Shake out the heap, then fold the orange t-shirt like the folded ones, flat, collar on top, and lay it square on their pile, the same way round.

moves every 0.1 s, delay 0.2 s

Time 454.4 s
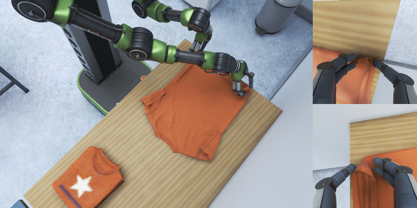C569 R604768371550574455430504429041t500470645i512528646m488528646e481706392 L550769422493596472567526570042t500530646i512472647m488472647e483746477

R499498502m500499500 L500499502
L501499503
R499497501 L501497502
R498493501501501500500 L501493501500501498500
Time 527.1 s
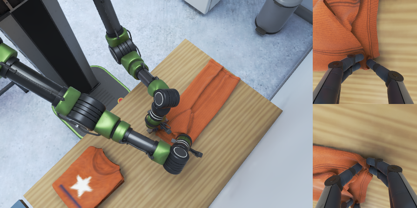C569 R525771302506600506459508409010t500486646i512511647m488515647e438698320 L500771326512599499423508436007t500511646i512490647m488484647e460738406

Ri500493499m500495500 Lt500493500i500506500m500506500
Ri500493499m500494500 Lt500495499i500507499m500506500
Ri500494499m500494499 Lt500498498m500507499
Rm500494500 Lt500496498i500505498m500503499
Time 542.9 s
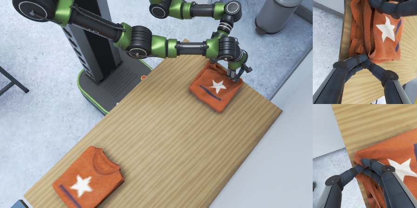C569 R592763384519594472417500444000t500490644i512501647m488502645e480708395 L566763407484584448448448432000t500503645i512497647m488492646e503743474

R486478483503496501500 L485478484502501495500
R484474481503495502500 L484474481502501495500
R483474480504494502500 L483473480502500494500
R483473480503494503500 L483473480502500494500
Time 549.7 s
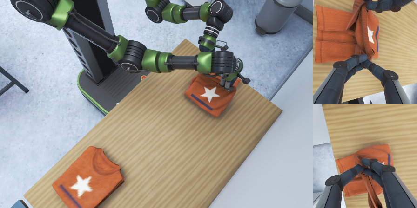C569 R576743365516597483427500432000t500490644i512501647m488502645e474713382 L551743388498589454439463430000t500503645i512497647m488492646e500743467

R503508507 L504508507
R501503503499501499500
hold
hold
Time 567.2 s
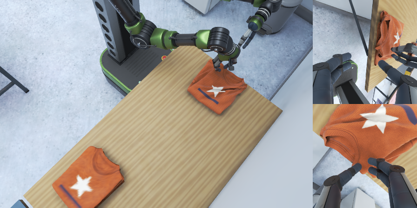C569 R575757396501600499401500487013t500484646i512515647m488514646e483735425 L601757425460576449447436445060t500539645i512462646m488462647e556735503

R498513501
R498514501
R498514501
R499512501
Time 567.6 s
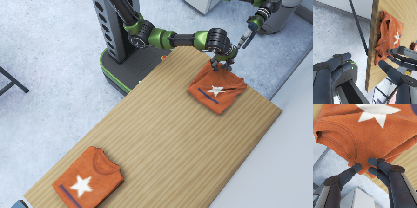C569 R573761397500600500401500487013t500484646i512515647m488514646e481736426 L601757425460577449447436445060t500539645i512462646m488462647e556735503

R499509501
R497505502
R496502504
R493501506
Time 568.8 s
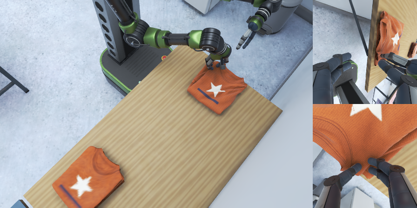C569 R569766403500600500401500487013t500484646i512515647m488514646e475740429 L601757425460576449447436445060t500539645i512462646m488462647e556735503

R497485501
R497475499
R497468496
R493467489
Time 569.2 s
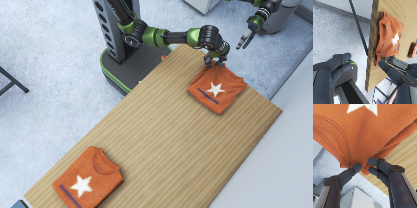C569 R567764405500600500401500487013t500484646i512515647m488514646e474740430 L601757425460576449447436445060t500539645i512462646m488462647e556735503

R490470480499500499500
R488477472
R486483467499500499500
R486488464499500499500
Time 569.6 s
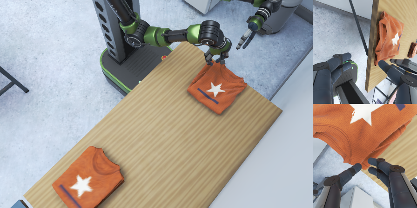C569 R566754401500600499401500487013t500484646i512515647m488514646e477739428 L601757425460576449447436445060t500539645i512462646m488462647e556735503

R485491463499500499500
R486493462498500498500
R486495463
R487497468
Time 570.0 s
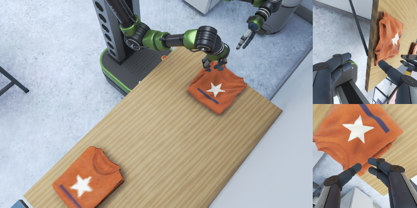C569 R561750390502600498401502487013t500484646i512515647m488514646e477738423 L601757425460576449447436445060t500539645i512462646m488462647e556735503

R490498475499500499500
R493499485
hold
hold
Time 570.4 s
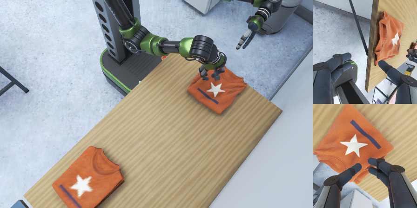C569 R557749379503600497401503487013t500484646i512515647m488514646e476737419 L601757425460577449447436445060t500539645i512462646m488462647e556735503

hold
hold
R495503497500506500500t500492500i500508500m500509500
R491507493501512500500t500483500i500517500m500517500
R487511490501517501500t500483500i500517500m500517500
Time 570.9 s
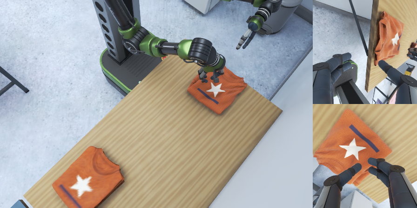C569 R557748377504600496401503487013t500484646i512515647m488514646e475737419 L601757425460577449447436445060t500539645i512462646m488462647e556735503

R486512489502519501500
R486512489501520501500
R486512489501520501500
R486512489501520501500
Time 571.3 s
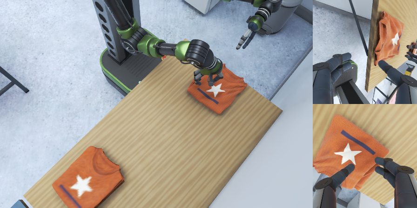C569 R553752374502600497400503503047t500467646i512531647m488531646e473739420 L601757425460577449447436445060t500539645i512462646m488462647e556735503

R486512489501520501500
R485512489501520501500
R486513490501519501500
R490516493500513500500
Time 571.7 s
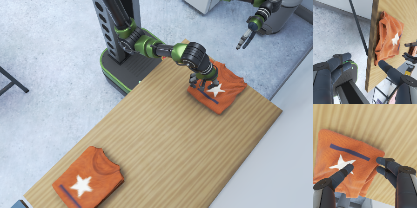C569 R549756370501600499404501527050t500466646i512533647m488533646e470740421 L601757425460577449447436445060t500539645i512462646m488462647e556735503

R494520497500507500500
R497523499
R499523500
R499519500
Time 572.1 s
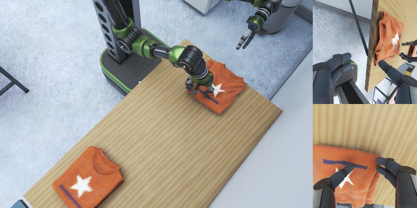C569 R546761368500600500409500543050t500466646i512533647m488533646e467741423 L601757425460577449447436445060t500539645i512462646m488462647e556735503

R499514500
R499508501
R499502501
R500491501
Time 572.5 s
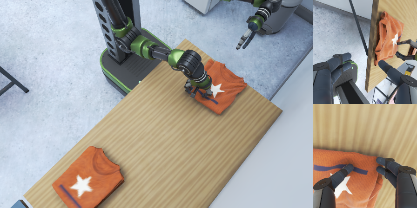C569 R545768367500600500410500543050t500466646i512533647m488533646e465742424 L601757425460577449447436445060t500539645i512462646m488462647e556735503

R500481500
R500473500
R500472499
R508479493
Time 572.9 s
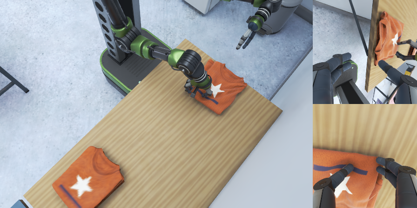C569 R546766367500600500410500543050t500466646i512533647m488533646e465742424 L601757425460577449447436445060t500539645i512462646m488462647e556735503

R517488484500501500500
R523496478
R525500477500502500500
R518507483
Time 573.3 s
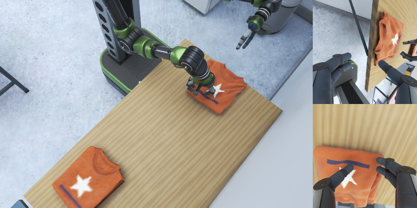C569 R548759365500600499410500543050t500466646i512533647m488533646e469740421 L601757425460577449447436445060t500539645i512462646m488462647e556735503

R509515492
R502521498
R499523500
R499519500
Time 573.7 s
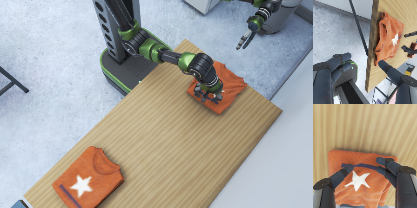C569 R555761359500600500411500545050t500466646i512533647m488533646e475737416 L601758425460577449447436445060t500539645i512462646m488462647e556735503

R499514500
R499508500
R499502501
R499492501
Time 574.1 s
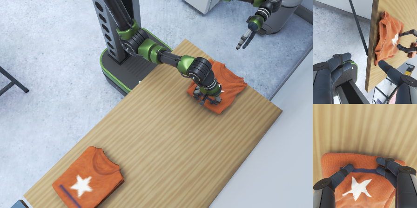C569 R555768359500600500411500545050t500466646i512533647m488533646e473738417 L601757425460577449447436445060t500539645i512462646m488462647e556735503

R499481501m500500501
R499474500
R501472499
R508479493
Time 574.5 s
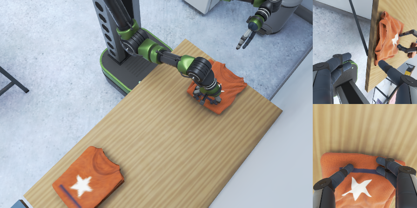C569 R555767359500600500411500545050t500466646i512533647m488533646e473738417 L601757425460577449447436445060t500539645i512462646m488462647e556735503

R518487485
R524495479
R526499478
R518507484
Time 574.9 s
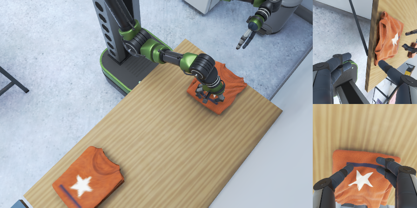C569 R556760358500600499411500545050t500466646i512533647m488533647e477735414 L601757425460577449447436445060t500539645i512462646m488462647e556735503

R509515492
R502521498
R500522500
R499519500
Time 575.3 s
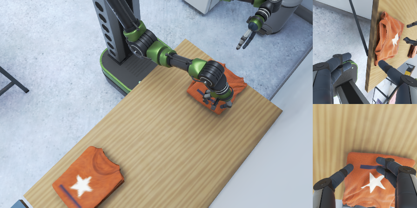C569 R564761351500600500411500545050t500466646i512533647m488533647e483731410 L601758425460577449447436445060t500539645i512462646m488462647e556735503

R499514500
R499508500
R499502501
R499491501
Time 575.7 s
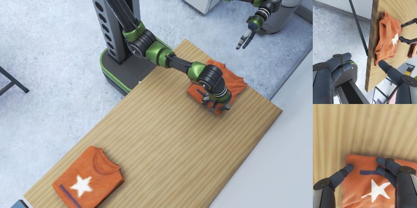C569 R564768351500600500411500545050t500466646i512533647m488533647e482732411 L601757425460577449447436445060t500539645i512462646m488462647e556735503

R499481501
R499473500
R500471501
R501476501500497500500
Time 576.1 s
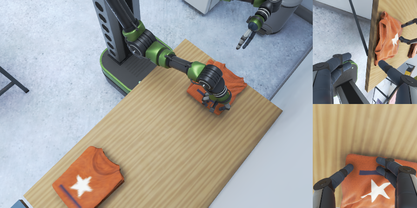C569 R564767351500600499411500545050t500466646i512533647m488533647e482732411 L601757425460577449447436445060t500539645i512462646m488462647e556735503

R504482501500494500500
R508485500500489500500
R511484500500485500500
R513482500500483500500
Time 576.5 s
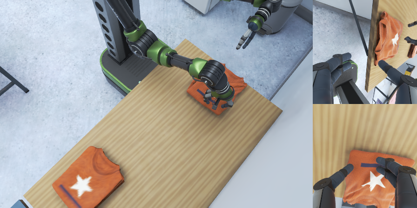C569 R565759351500600499409500542050t500466646i512533647m488533647e484730409 L601757425460577449447436445060t500539645i512462646m488462647e556735503

R512482500500483500500
R508487500500488500500
R504493501
R501497501
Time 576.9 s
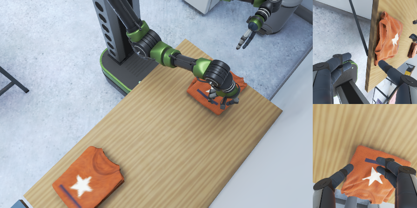C569 R569753351500600499403500525050t500466646i512533647m488533647e488726406 L601757425460577449447436445060t500539645i512462646m488462647e556735503

hold
hold
hold
R504493500500494500500
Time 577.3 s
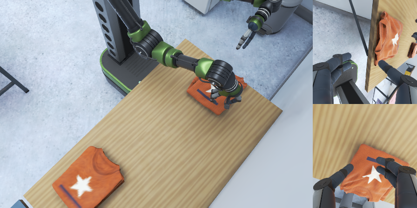C569 R570752351500600499402500520050t500466646i512533647m488533647e489725405 L601757425460577449447436445060t500539645i512462646m488462647e556735503

R508488500500489500500
R509486500500487500500
R508488501500489500500
R504492501500493500500
hold
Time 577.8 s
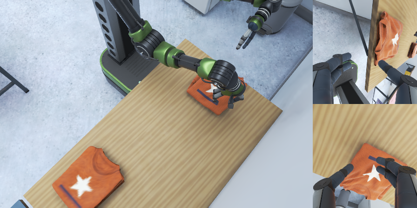C569 R572749351500600499401500511050t500466646i512533647m488533647e491723403 L601757425460577449447436445060t500539645i512462646m488462647e556735503

R500498500
hold
hold
hold
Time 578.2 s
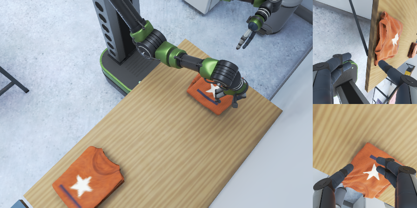C569 R574747351500600499400500505050t500466646i512533647m488533647e492721402 L601757425460577449447436445060t500539645i512462646m488462647e556735503

R495499500502497498500t500497500i500503500m500503500
R490500498504494496500
R483501496506490494500
R479503495507487492500
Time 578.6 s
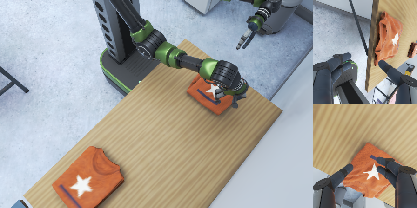C569 R573747351501600500400501503053t500464646i512534647m488534647e492721402 L601757425460577449447436445060t500539645i512462646m488462647e556735503

R477504494508485491500
R477506495508484490500
R478507496508483489500
R479508498507483489500
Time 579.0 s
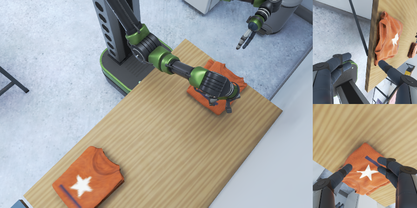C569 R567748349509599509401510489055t500463646i512536647m488536647e487724399 L601757425460577449447436445060t500539645i512462646m488462647e556735503

R480509499507484488500
R481510500507484488500
R483511501506484488500
R484512503506484488500
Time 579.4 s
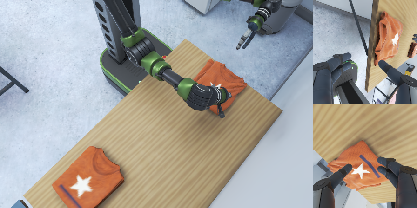C569 R561751349519596519407524472056t500463646i512536647m488536647e481725397 L601757425460577449447436445060t500539645i512462646m488462647e556735503

R486513505505485487500
R487513506505485486500
R488514507505485486500
R489516508504485486500
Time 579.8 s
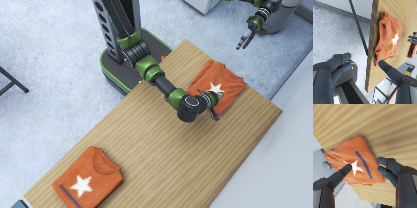C569 R556755350528591530418539457056t500463646i512536647m488536647e476726395 L601757425460577449447436445060t500539645i512462646m488462647e556735503

R490519509504485486500
R491520509503486485500
R493518509503488487500
R495514508502491490500
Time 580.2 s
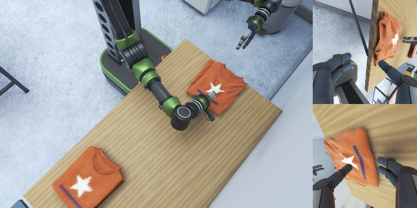C569 R553761353536584539434553447056t500463646i512536647m488536647e473727394 L601757425460577449447436445060t500539645i512462646m488462647e556735503

R497508505501495494500
hold
hold
hold
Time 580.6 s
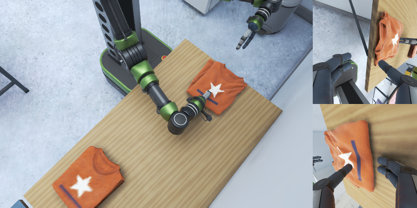C569 R551766355542579545446561442056t500463646i512536647m488536647e472727393 L601757425460577449447436445060t500539645i512462646m488462647e556735503

hold
R499500502t500505500i500495500m500494500
R500501503
R501502503t500505500i500495500
R502502503t500505500i500495500m500494500
R502502503t500505500i500495500m500494500
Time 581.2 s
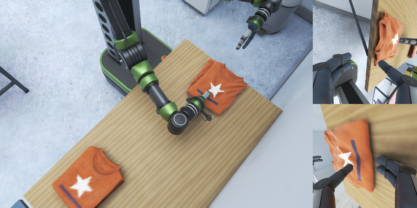C569 R551766355542579545447561442049t500466646i512533647m488532647e472727393 L601757425460577449447436445060t500539645i512462646m488462647e556735503

R502501503t500506500i500495500m500494500
R501501503t500506500i500495500m500494500
R501501503t500506500i500495500m500494500
R502502503t500506500i500495500m500494500
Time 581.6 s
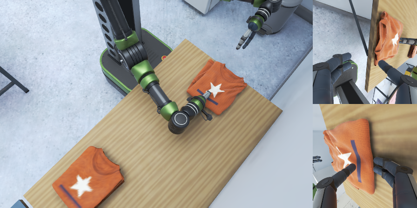C569 R552767356542579545446561442037t500472646i512527647m488526647e473727393 L601757425460577449447436445060t500539645i512462646m488462647e556735503

R502502503t500506500i500495500m500494500
R502501503t500506500i500495500m500494500
R502501503t500506500i500495500m500494500
R501501504t500506500i500495500m500494500
